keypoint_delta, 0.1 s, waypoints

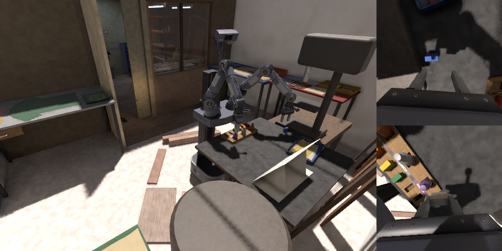R 393 801 1307, 5 100 0, 9 0 -100, 43. L 879 840 1508, 0 100 0, -94 0 -33, 60. Base. Camera 1759, 0 51 86, 100 0 0

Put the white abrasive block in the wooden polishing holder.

R484500526492499496509499509 L523512496503500498502499501 B500500500
